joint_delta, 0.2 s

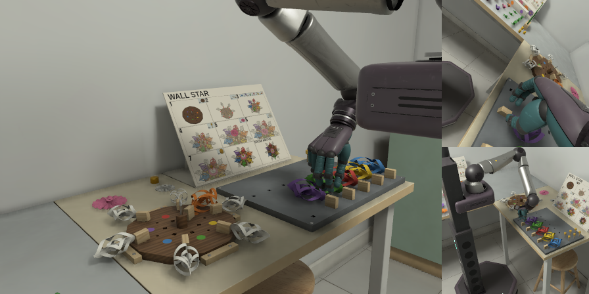R joints -10 84 -53 111 -89 -90 -9, 332 -104 56, 0 0 -100, 0 100 0, 24, tips 15 27 124, 24 66 125, 6 66 125, -10 40 66, -21 39 59. Torso joints 836. Base. Camera -92 581 339, 74 -62 -24, -65 -76 -3

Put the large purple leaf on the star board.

R510523521481519515496491t500505500i500496500m500495500r500500500l500500500 B500500500
